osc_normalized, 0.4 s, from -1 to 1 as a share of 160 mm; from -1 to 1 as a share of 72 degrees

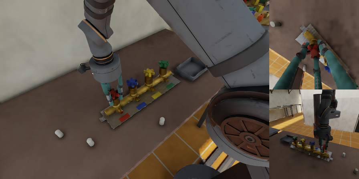R 512 -273 92, 0 0 -100, 69 -72 0, 39. Base. Camera 364 92 552, 10 -67 -74, -99 -9 -6

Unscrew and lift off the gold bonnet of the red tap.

[0.000, 0.000, 0.000, 0.000, 0.001, 0.122, 1.00, 0.000, 0.000, 0.000]
